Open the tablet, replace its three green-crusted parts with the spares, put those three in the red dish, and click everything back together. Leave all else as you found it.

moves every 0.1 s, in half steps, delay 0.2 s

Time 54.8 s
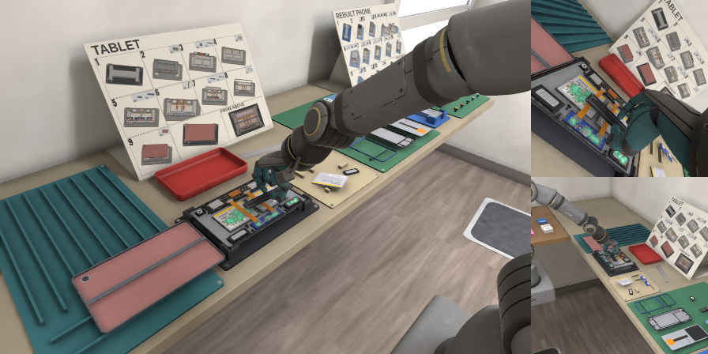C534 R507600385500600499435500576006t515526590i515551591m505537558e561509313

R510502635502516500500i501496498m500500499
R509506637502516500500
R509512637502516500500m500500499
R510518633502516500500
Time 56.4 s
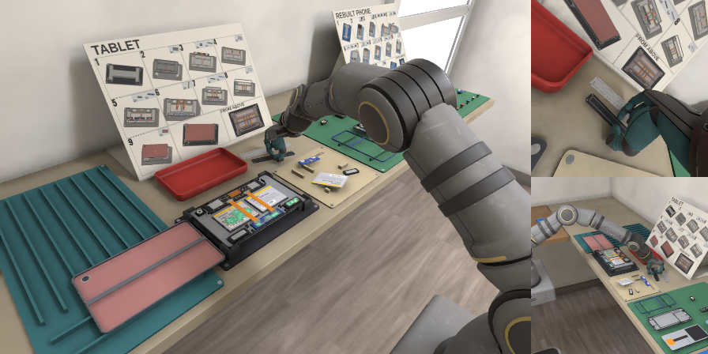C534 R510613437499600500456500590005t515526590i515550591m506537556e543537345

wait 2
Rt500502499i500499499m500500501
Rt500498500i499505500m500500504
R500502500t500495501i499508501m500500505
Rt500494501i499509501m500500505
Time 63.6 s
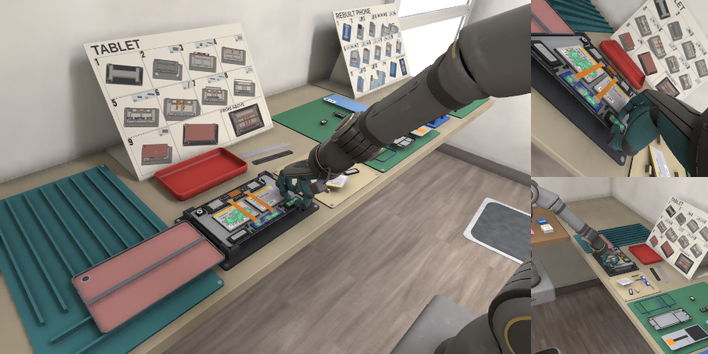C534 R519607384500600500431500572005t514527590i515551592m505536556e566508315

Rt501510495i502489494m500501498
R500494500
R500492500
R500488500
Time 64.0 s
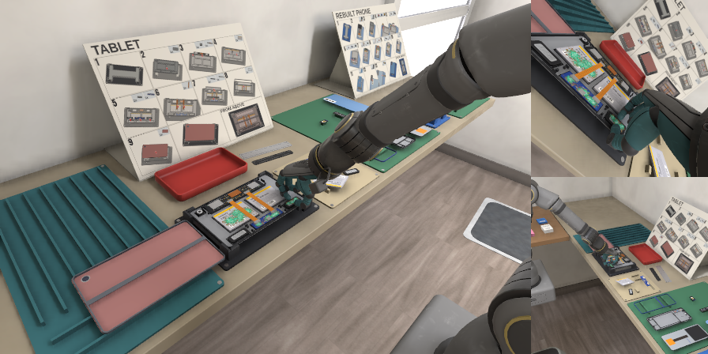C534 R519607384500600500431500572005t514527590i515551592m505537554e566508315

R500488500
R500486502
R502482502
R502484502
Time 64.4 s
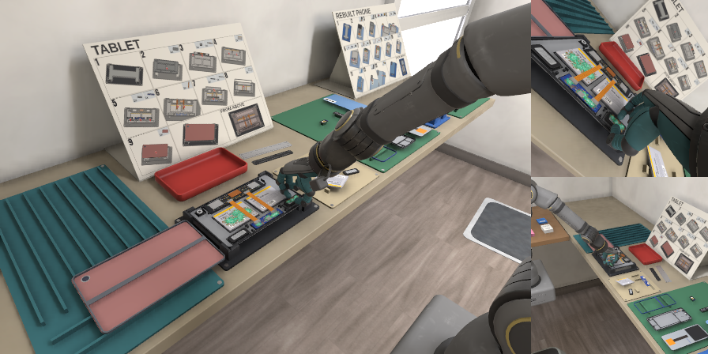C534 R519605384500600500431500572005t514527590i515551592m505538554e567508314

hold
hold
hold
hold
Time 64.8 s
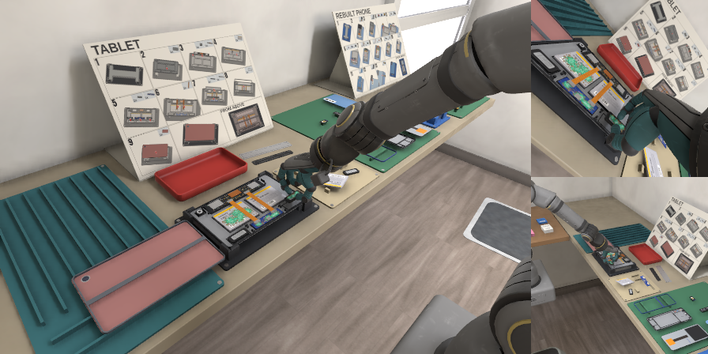C534 R519602384500600500431500572005t514527590i515551592m505538554e568508313

R484494509500510500500
R465490518500520500500
R440488531500530500500
R422488542500536500500e420522504
R403492553500540502500e388536499
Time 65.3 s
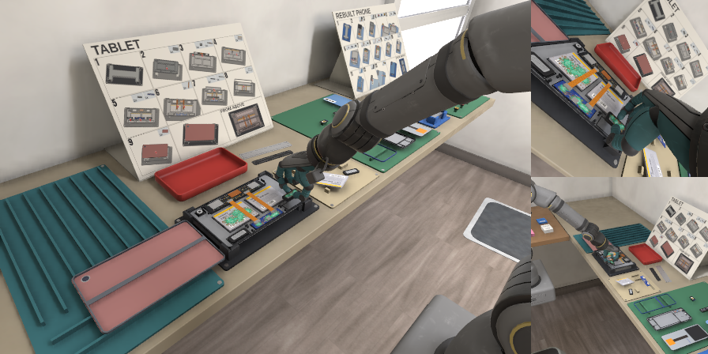C534 R517602385500600500434500575005t514527590i515551592m505538554e566508313

R389492561502544502500e366554494
R381496564502546500500
R377498564502548500500
R379502564502548500500
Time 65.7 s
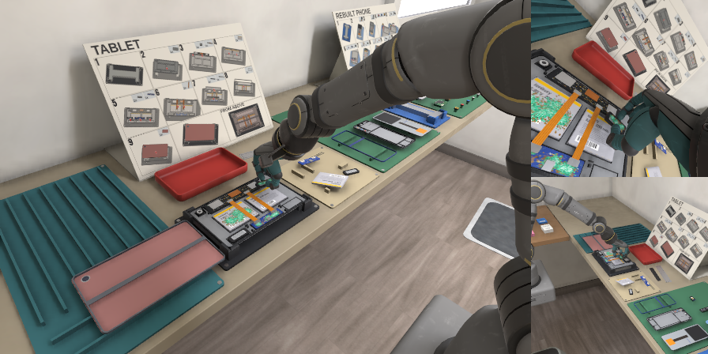C534 R503601393500600499452501588005t514527590i515551592m505538554e550513314

R381508562502546500500
R393514555502544502500
R408520548502542502500
R432526535502538502500
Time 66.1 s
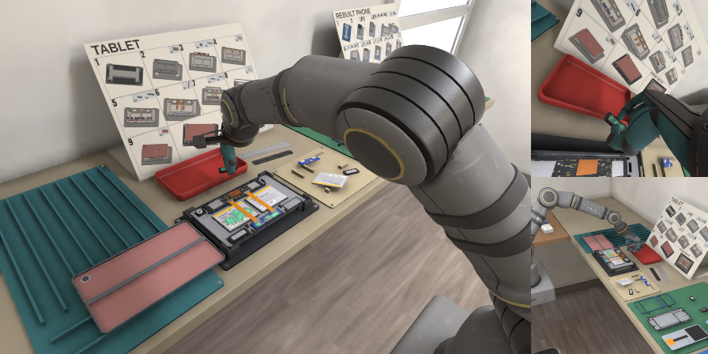C534 R483600404501600499477501597005t514527590i515551592m505538554e528530315

R453530524500532500500
R475522513500522502500
hold
R498504504
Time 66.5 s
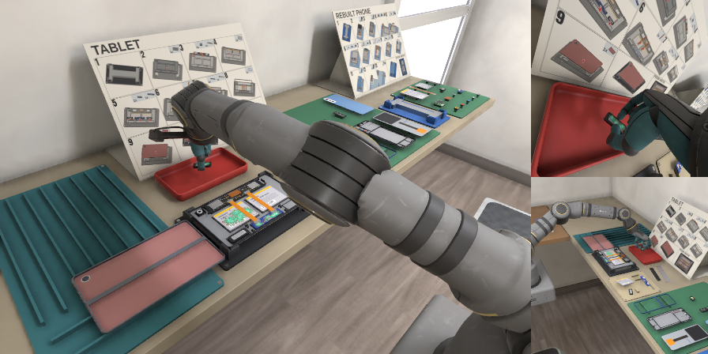C534 R469604411501600500501500600005t514527590i515551592m505538554e519550324

R500500502
hold
hold
R502508500
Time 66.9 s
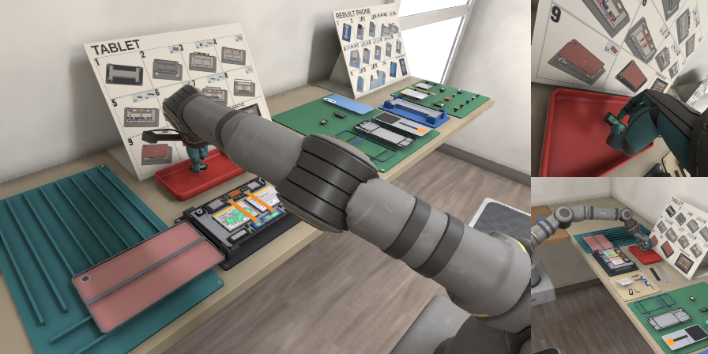C534 R468605411500600500504500600005t514527590i515551592m505538554e519551325

R502516502
R502522502
R502524502
R502524500
R502522500
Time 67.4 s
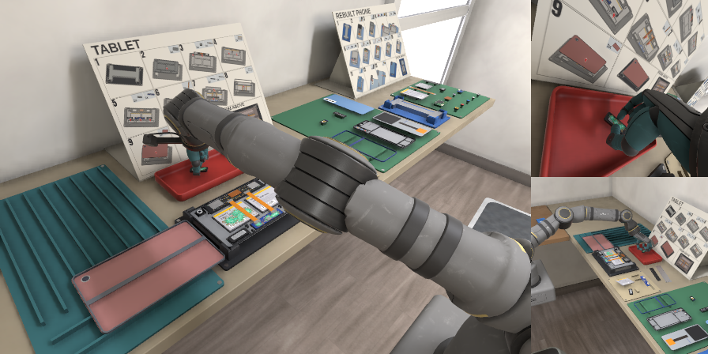C534 R468608412500600500504500600005t514527590i515551592m505538554e519552325

hold
hold
R500502500500500498500
hold
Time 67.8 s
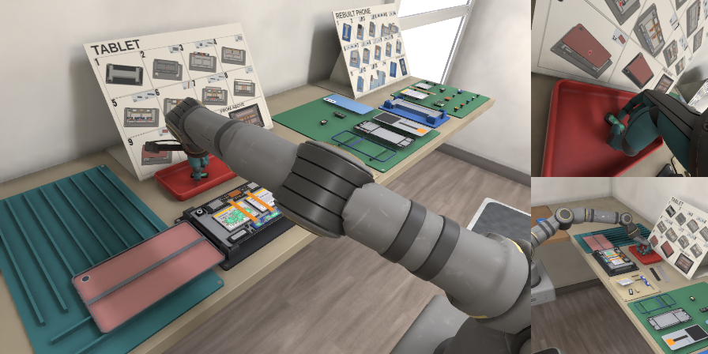C534 R468611412499600500504500600005t514527590i515551592m505538554e519553325

hold
hold
Rt501506498i501495498
Rt500501500i500499500
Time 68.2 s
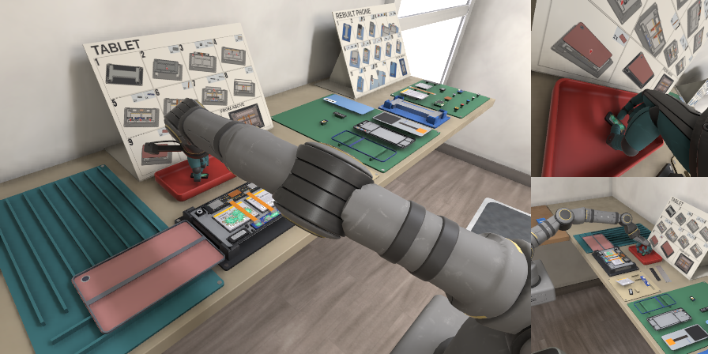C534 R468611412500600500504500600005t514526590i515551592m505538554e519554325

Rt500499500i500501500
Rt500498500i500502500
Rt500497500i500503500
Rt500496500i500504500
Ri499504500m500500502
Rt500499500m500499505
R502494502m500499506
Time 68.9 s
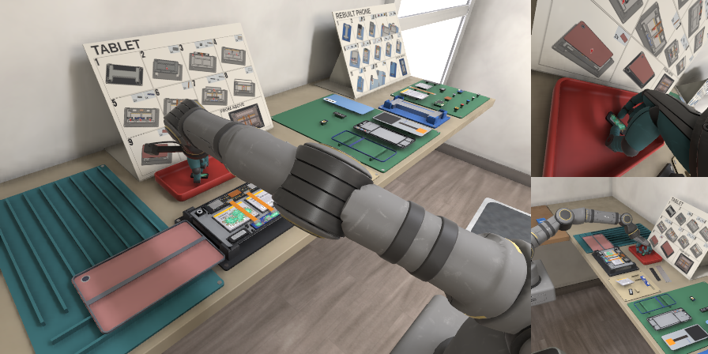C534 R468612411500600500504500600009t514524590i515554592m505538554e519554325

R502488502m500499506
R502478500m500500504
R502466500
R502464500
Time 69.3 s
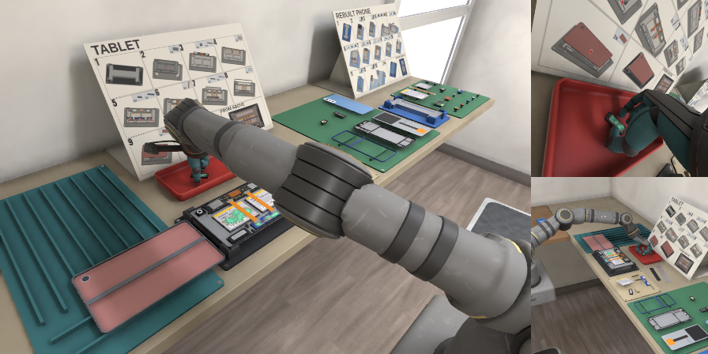C534 R468611412500600500504500600011t514523590i514556592m505536560e519554325

Rm500500501
hold
hold
R500498500
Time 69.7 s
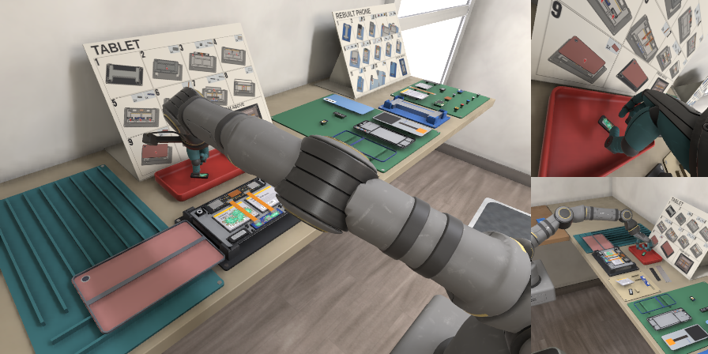C534 R468606411500600500504500600011t514523590i514557592m505536562e519552325

hold
R504496502
R516488503500496500500
R534480506500492500500
R560476507500488500500
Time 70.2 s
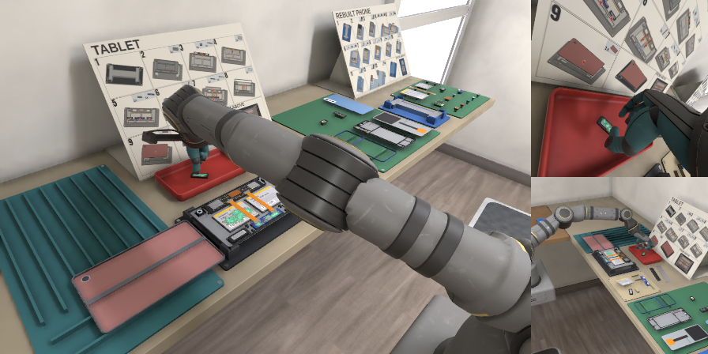C534 R468605412500600500504500600011t514523590i514557592m505536562e519551325

R584476510500488500500
R606480511500486500500
R621486514500484500500
R633490514500482500500
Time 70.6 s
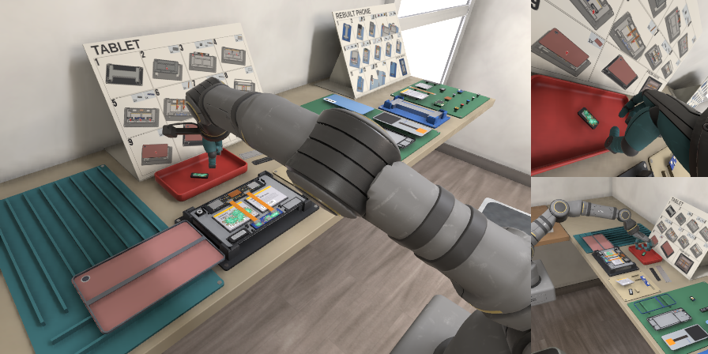C534 R478602413500600500498500600011t514523590i514557592m505536562e522543321

R637492515500482500500
R637494515500482500500e573430514
R637498515498482500500
R637500515498482498500
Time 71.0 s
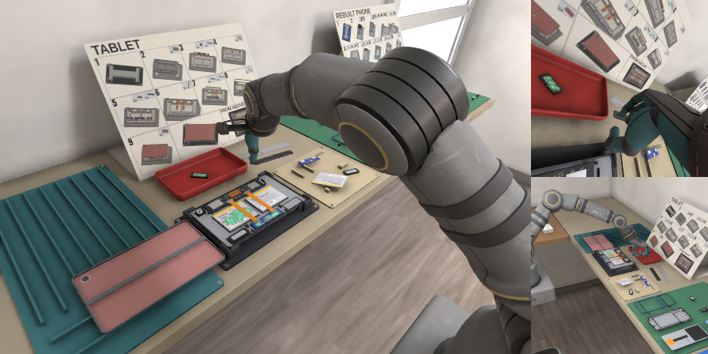C534 R503600416499600501486499599011t514523590i514557592m505536562e534526321

R637502517500482498500
R637504517500482500500
R637508517500482500500
R635510517500482500500
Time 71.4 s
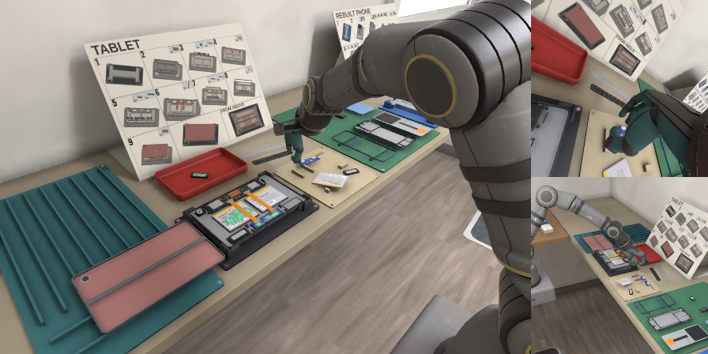C534 R523600418500600500477500597011t514523590i514557592m505536562e545519324

R629514514500482500500
R615518514500484500500
R600522511500484500500
R576528510500486500500
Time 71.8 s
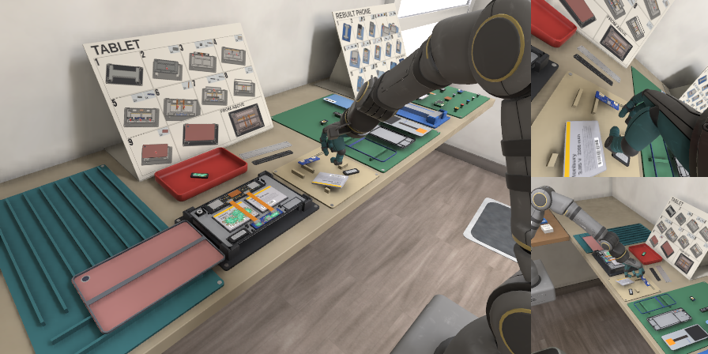C534 R545602420500600500468500595011t514523590i514557592m505536562e562515329

R554530507500488500500
R530522505500492500500
hold
hold
